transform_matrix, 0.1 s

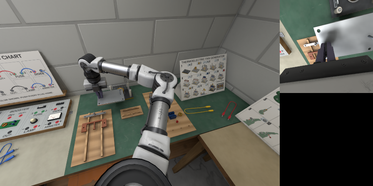R 729 160 139, 0 1 -100, 12 -99 -1, 6. Base. Camera 252 -12 589, 72 -11 -69, -15 -99 0
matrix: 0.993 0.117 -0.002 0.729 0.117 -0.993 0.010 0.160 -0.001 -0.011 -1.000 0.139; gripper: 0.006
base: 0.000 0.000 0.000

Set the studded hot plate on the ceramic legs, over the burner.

matrix: 0.993 0.116 0.005 0.781 0.116 -0.993 -0.001 0.140 0.005 0.001 -1.000 0.146; gripper: 0.000
